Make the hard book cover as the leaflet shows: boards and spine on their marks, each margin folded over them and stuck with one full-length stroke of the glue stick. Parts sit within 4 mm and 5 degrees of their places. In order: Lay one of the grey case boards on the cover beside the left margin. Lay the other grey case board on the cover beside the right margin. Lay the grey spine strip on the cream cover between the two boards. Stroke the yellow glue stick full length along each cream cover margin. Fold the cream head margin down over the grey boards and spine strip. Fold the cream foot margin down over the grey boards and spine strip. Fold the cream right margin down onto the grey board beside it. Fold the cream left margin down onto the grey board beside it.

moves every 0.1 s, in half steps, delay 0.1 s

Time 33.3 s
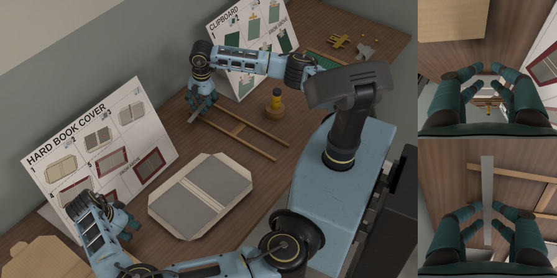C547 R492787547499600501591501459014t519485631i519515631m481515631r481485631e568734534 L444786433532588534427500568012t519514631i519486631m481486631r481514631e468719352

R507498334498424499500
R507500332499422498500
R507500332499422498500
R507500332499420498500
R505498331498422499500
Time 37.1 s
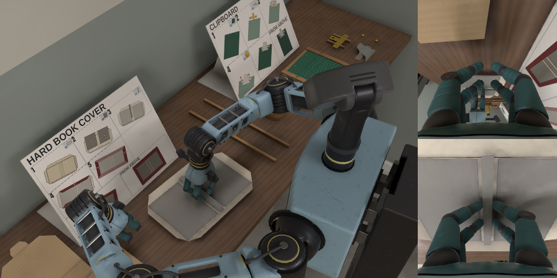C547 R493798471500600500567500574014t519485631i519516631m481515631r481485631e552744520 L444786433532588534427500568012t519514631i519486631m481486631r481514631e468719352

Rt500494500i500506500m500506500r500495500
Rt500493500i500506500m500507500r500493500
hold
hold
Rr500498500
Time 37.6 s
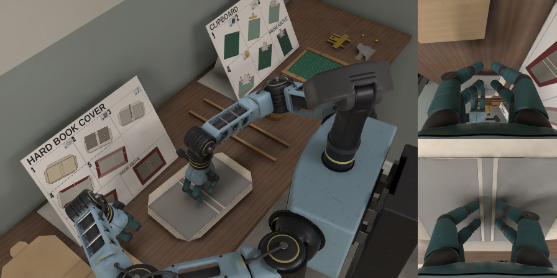C547 R493798471500600500567500574028t519478631i519522631m481522631r481478631e552744520 L444786433532588534427500568012t519514631i519486631m481486631r481514631e468719352

hold
R502494499
R502476499
R504452501500502500500
R511424513500508500500
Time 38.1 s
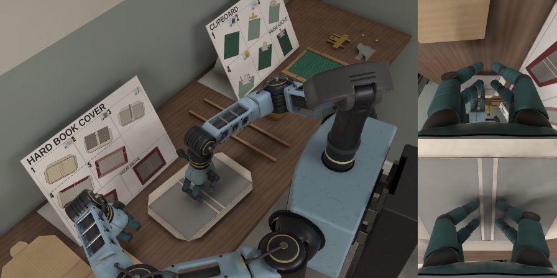C547 R493796471500600500567500574029t519477631i519523631m481523631r481477631e551743520 L444786433532588534427500568012t519514631i519486631m481486631r481514631e468719352

R523408531500520500500
R543416562500538500500
R562436590500556500500
R575454610500570500500
R581464620501576498500
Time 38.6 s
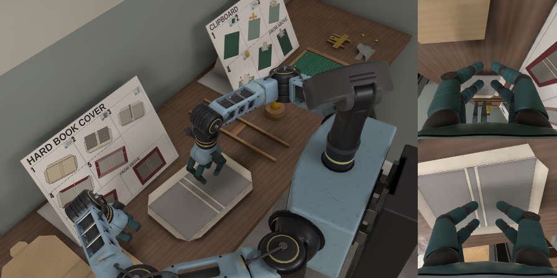C547 R499780481499600500582501557029t519477631i519523631m481523631r481477631e562737530 L444786433532588534427500568012t519514631i519486631m481486631r481514631e468719352

R582468622501578498500
R582468622501578498500
R583468620501578498500
R585468621501578498500
R585468621501578498500
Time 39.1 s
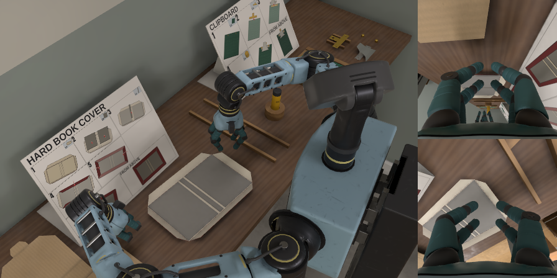C547 R516774506499600500600501507029t519477631i519523631m481523631r481477631e587730538 L444786433532588534427500568012t519514631i519486631m481486631r481514631e468719352

R584470623501578498500
R583468620501578498500
R583468620501578498500
R588472624501572498500
R591476627501564498500
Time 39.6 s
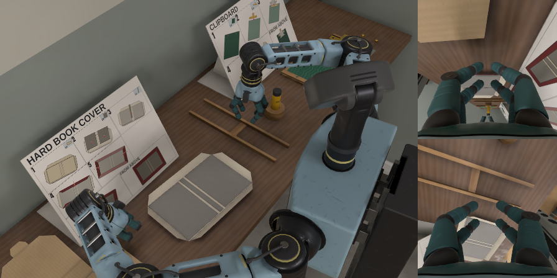C547 R532768530499600500589501454029t519477631i519523631m481523631r481477631e611719537 L444786433532588534427500568012t519514631i519486631m481486631r481514631e468719352

R598488625501546498500
R600496619501528498500
R591502600
R574504579
R547502548
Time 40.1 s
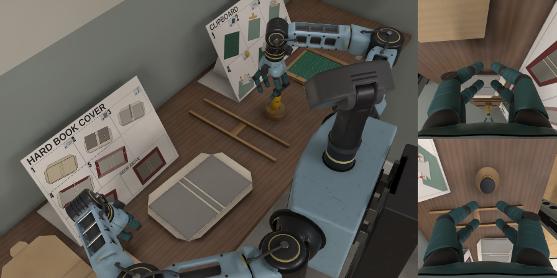C547 R551766554500600499574499432029t519477631i519523631m481523631r481477631e625709531 L445786433532588534427500568012t519514631i519486631m481486631r481514631e468719352

R525500523
R510498507502500501500
hold
hold
hold
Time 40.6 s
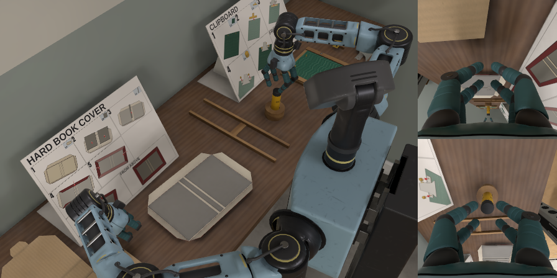C547 R556766558500600500574500432029t519477631i519523631m481523631r481477631e627707530 L444786433532588534427500568012t519514631i519486631m481486631r481514631e468719352

R501522498
R499544498
R501560496
R501566498
R501570496
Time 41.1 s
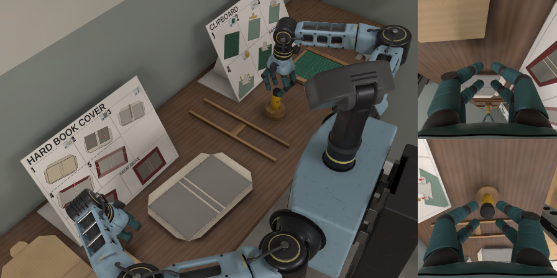C547 R556773558500600500573500432029t519477631i519523631m481523631r481477631e626708530 L444786433532588534427500568012t519514631i519486631m481486631r481514631e468719352

R501570496
R501566496
R501558498
R501540498
hold
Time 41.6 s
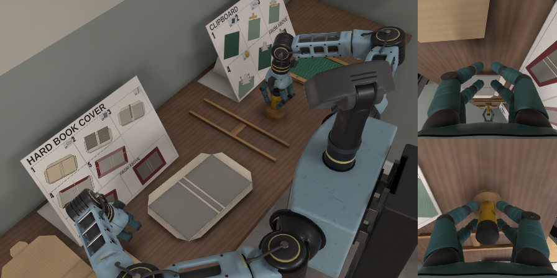C547 R555787558500600500573500432029t519477631i519523631m481523631r481477631e624711532 L445786433532588534427500568012t519514631i519486631m481486631r481514631e468719352

R503508497
hold
hold
hold
hold
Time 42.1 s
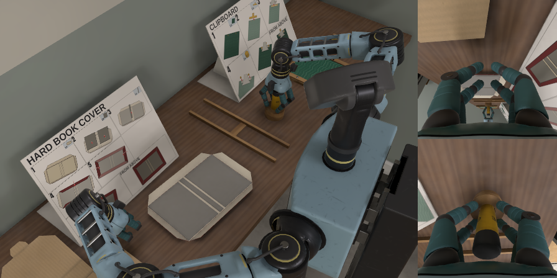C547 R556789558500600500573500432029t519477631i519523631m481523631r481477631e624711532 L444786433532588534427500568012t519514631i519486631m481486631r481514631e468719352

hold
R501496498
hold
R499498496
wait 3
R502498499
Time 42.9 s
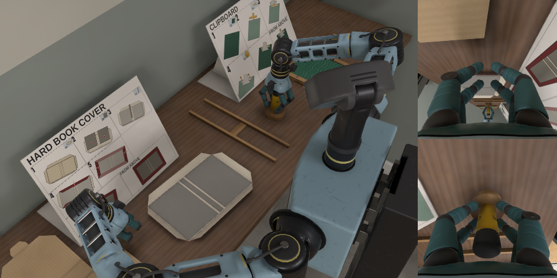C547 R555789558500600500574500432029t519477631i519523631m481523631r481477631e624711532 L445786433532588534427500568012t519514631i519486631m481486631r481514631e468719352

Rt500505500i500495500m500495500r500505500
hold
Rt500505500i500495500m500495500r500505500
Rt500505500i500495500m500495500r500505500
Rt500505500i500495500m500495500r500505500
Rt500505500i500495500m500495500r500505500
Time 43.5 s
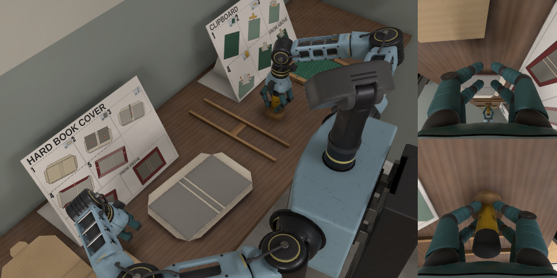C547 R556789558500600500573500432015t519485631i519516631m481517631r481484631e624711532 L445786433532588534427500568012t519514631i519486631m481486631r481514631e468719352

Rt500505500i500495500m500495500r500505500
Rt500505500i500495500m500495500r500505500
Rt500505500i500495500m500495500r500505500
Rt500505500i500495500m500495500r500505500
Rt500502499i500497498m500496498r500504498
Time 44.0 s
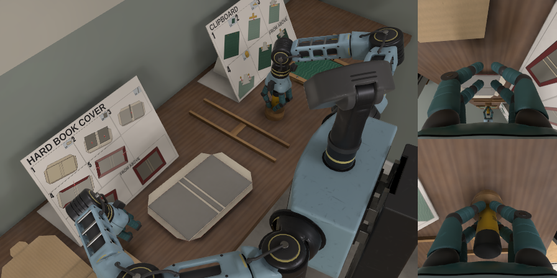C547 R556789558500600500573500432003t519491631i519510632m481511632r481489632e624711532 L445786433532588534427500568012t519514631i519486631m481486631r481514631e468719352

Rt500506497i500490495m500489495r500511495
Rt500512494i500481491m500481491r500519491
Rt500514494i500479490m500479490r500520490
R501488498i500481491m500481491
R501468498t499509496i500485493m500485493r500515493
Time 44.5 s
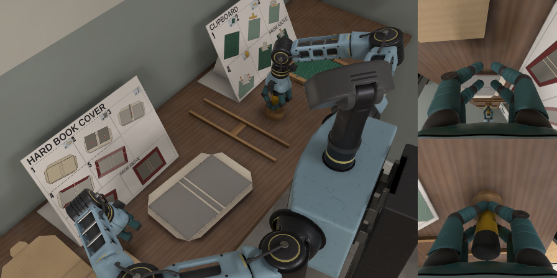C547 R556789558500600500573500432000t520495630i519507630m481506630r481493630e624711532 L445786433532588534427500568012t519514631i519486631m481486631r481514631e468719352

R499446496t499507497i500488495m500489495r500512495
R498430493
R476432473r500513494
R444452439t499508496i500485493m500486493r500515493
R414474408499500498500t499510495i500484491m500485492r500517491
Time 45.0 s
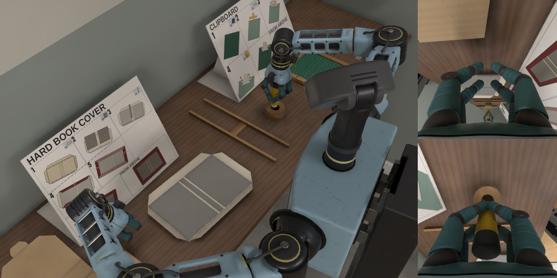C547 R552777555500600500573500432000t520494630i519507631m481506630r481493631e624710532 L445785433532588534427500568012t519514631i519486631m481486631r481514631e468719352

R392490387t499511494i500482490m500483490r500518490
R386496381m500483491
R383500376t499511495e382576530
R383500374e370572520
R383500374498500499500e361568509
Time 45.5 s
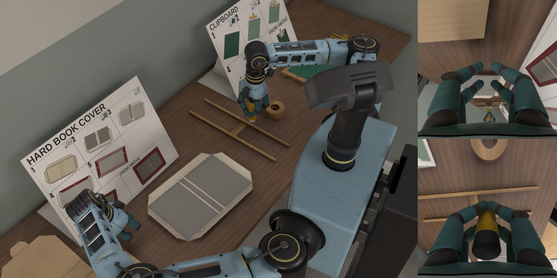C547 R529777532501600500573499432000t520495630i519506630m481506630r481494630e605724538 L444786433532588534427500568012t519514631i519486631m481486631r481514631e468719352

R383502374t499509496i500485493m500486493r500515493e350562496
R383502376t499507497i500488494m500489495r500512494
R383502376i500487493m500488494r500513493
R383500374t499509496i500485493m500486493r500515493
R385500375t499510495i500483491m500484492r500517491
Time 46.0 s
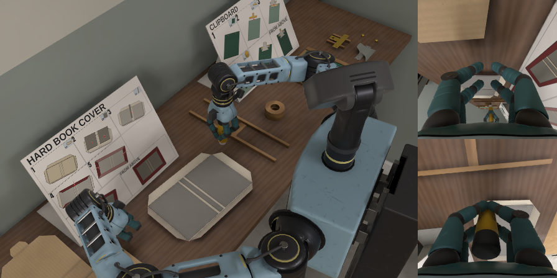C547 R504777507503600499573497432000t520494630i519507630m481506630r481493630e574735535 L444786433532588534427500568012t519514631i519486631m481486631r481514631e468719352

R385500375498500501500t499511495i500482491m500483491r500518491
R385502375
R383502374
R383502376499500502500
R385502377
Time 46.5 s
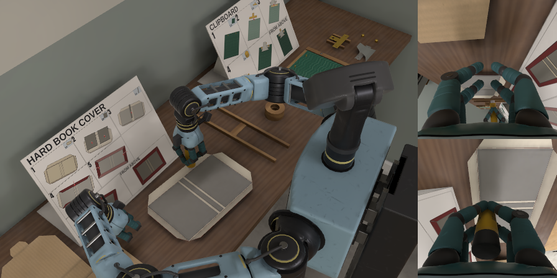C547 R480778483504600498573496432000t520495630i519507631m481506630r481494630e545736518 L444786433532588534427500568012t519514631i519486631m481486631r481514631e468719352

R386506379499500502500
R389510382
R411524403
R443542436499498504500
R471548469
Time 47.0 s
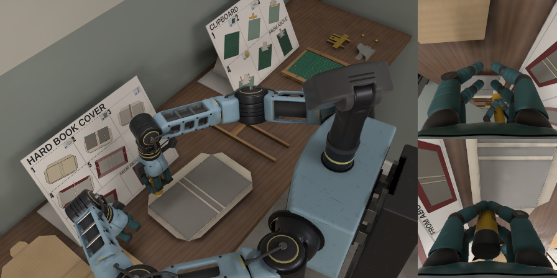C547 R459781461505600498573495432000t520495630i519507631m481506630r481494630e528731492 L444786433532588534427500568012t519514631i519486631m481486631r481514631e468719352

R490534491499500504500
R498518501
hold
Rt499507497i500487494m500488495r500513494
hold
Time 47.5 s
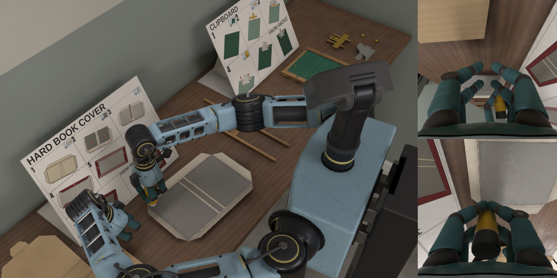C547 R457786460503600497574496432000t520495630i519507631m481506630r481494630e527732489 L444786433532588534427500568012t519514631i519486631m481486631r481514631e468719352

hold
Rt499508496m500488494
R505498504
R505498504
R505498504
hold
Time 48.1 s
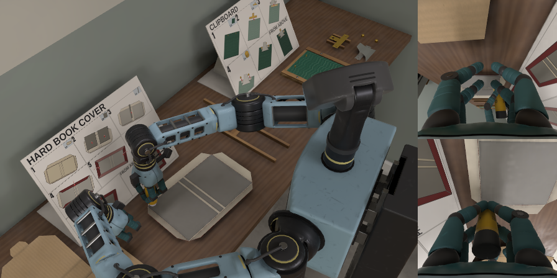C547 R457786460503600497574496432000t520495630i519507631m481506631r481493631e527732490 L444786433532588534427500568012t519514631i519486631m481486631r481514631e468719352

hold
hold
R504514501
R504526501
R504530501501500502500
R504524501
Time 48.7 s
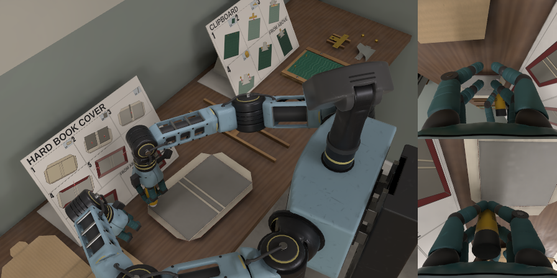C547 R457789460503600497574496432000t520495630i519507631m481506631r481493631e527734490 L444786433532588534427500568012t519514631i519486631m481486631r481514631e468719352

R506514502
R504506501
Rt499508496i500486493m500487493r500514493
Rt499509495i500484492m500485492r500516492
Rt499511495i500482491m500483491r500518491
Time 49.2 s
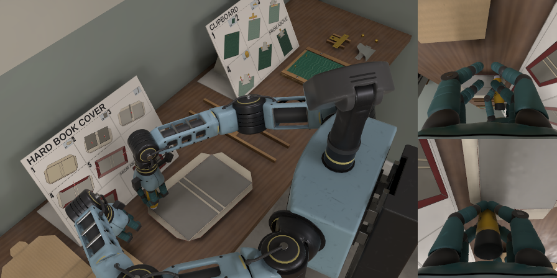C547 R458791460502600498574497432000t520495630i519507631m481506630r481493631e528735490 L444786433532588534427500568012t519514631i519486631m481486631r481514631e468719352

Ri500481490r500518490
R506502500
R512504493
R518504488
R524504482
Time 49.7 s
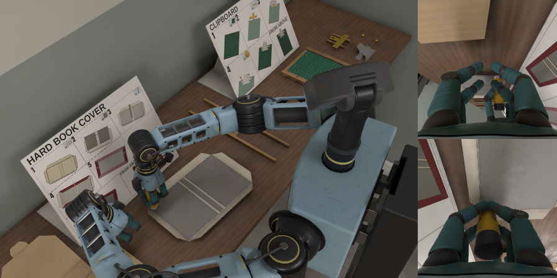C547 R458791460502600498573497432000t520495630i519506631m481506630r481494630e528735490 L444786433532588534427500568012t519514631i519486631m481486631r481514631e468719352

R529502479
R529504479
R529504479
R529504479
R529504477
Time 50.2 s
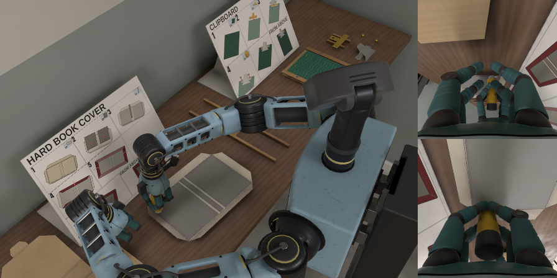C547 R462791456502600498573498432000t520495630i519506631m481506630r481494630e530737493 L444786433532588534427500568012t519514631i519486631m481486631r481514631e468719352

R529504477
R529504477
R529504477
R529504477
R529504479
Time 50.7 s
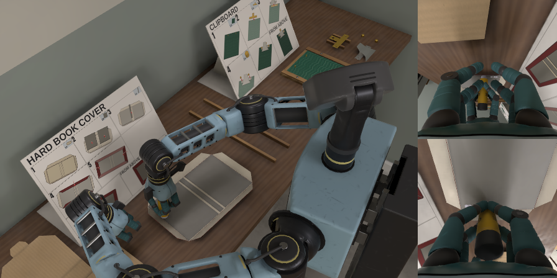C547 R467791451502600498573498432000t520495630i519506631m481506630r481494630e531739494 L444786433532588534427500568012t519514631i519486631m481486631r481514631e468719352

R529504479
R529504479
R529504479
R529504477
R529504477
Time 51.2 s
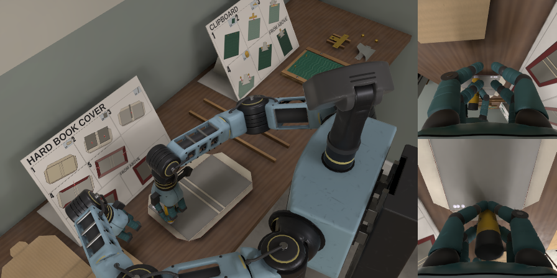C547 R472791447502600498574497432000t520495630i519506631m481506630r481494630e532740495 L444786433532588534427500568012t519514631i519486631m481486631r481514631e468719352

R529504477
R529504479
R529504479
R526504482 Le498490506
Re504512495 Le497474510
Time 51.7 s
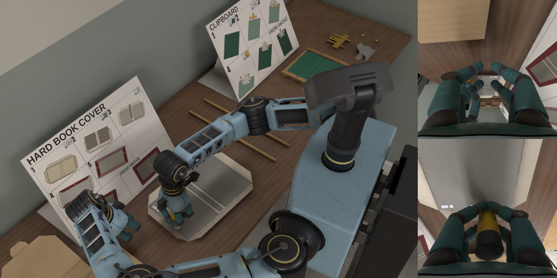C547 R477791442502600498573497432000t520495630i519506631m481506630r481494630e532742495 L444786433532588534427500568012t519514631i519486631m481486631r481514631e468719352

Re504512495 Le496458515
Le497450520
L502498501500500500500e497444526
L502498501e498444531
R510504494 L515498514491500502500
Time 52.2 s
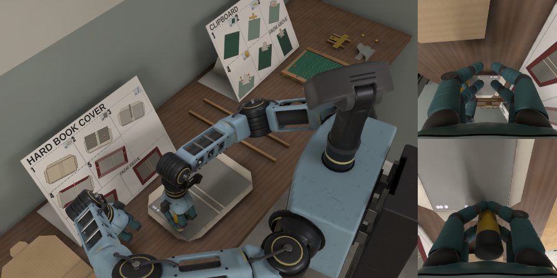C547 R478791441502600498573497432000t520495630i519506631m481506630r481494630e533743495 L445786433532588535427500568012t519514631i519486631m481486631r481514631e468709355

R518504488 L532500534481502503500
R524504482 L557504564468504504500
R526504480 L579506590455506504500
R529504479 L593510607447508504500
R528504481 L602510613443508505500
